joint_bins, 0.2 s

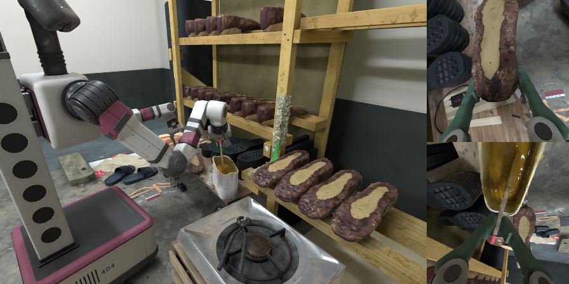R joints 29 22 107 38 -108 154, 521 -258 145, 34 25 -90, -73 67 -9, 6. L joints 51 3 46 40 -84 -95, 574 75 37, 6 -55 -83, -95 21 -21, 67. Torso joints 303. Camera -128 -866 558, 65 65 -40, 70 -71 -2

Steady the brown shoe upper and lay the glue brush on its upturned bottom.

128 140 136 151 134 134 0 128 128 128 128 128 128 145 128
